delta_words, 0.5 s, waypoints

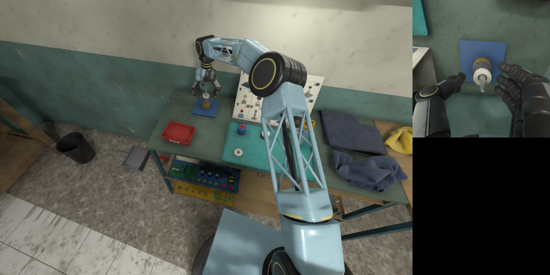R 1 671 818, 0 100 0, -97 0 23, 66, tips 0 -45 176, 30 43 178, 0 44 178, -30 43 178. Camera 792, 0 81 59, 100 0 0

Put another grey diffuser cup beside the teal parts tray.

R down 12 tipaway 0 close 11t500508500i500492500m500493500r500492500
